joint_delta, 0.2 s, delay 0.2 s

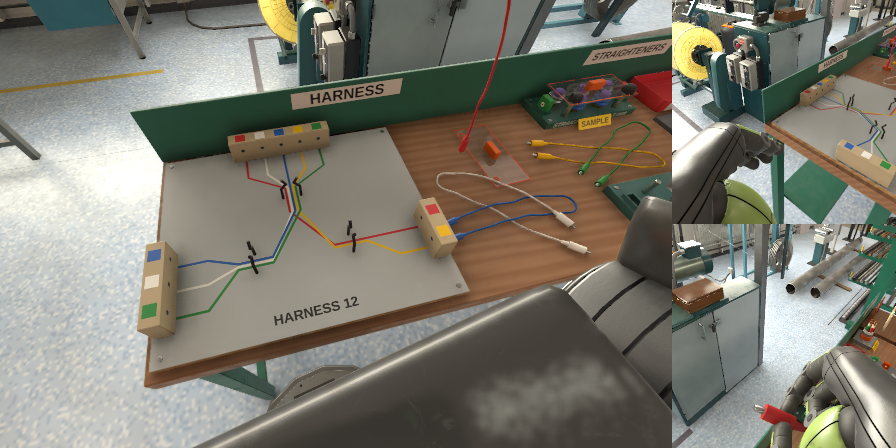R joints 152 37 -109 51 -104 106 -97, 490 -437 573, 48 9 -87, 18 -98 0, 0, tips 18 36 106, 19 57 108, 6 45 63, -10 43 56, -22 42 51. L joints -34 109 31 60 160 -96 -42, 395 456 258, -34 -51 -79, -77 64 -8, 96, tips 15 12 123, 21 -106 124, 4 -106 125, -13 -107 122, -28 -104 102. Torso joints 410. Base. Head -23 57. Camera 86 -26 486, 51 -21 -84, -39 -92 0

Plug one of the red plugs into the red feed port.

R504474505443499492461499t503523485i505478484m500499501r500500500l501499500 L501499500501499500501500 B500500500 E500500
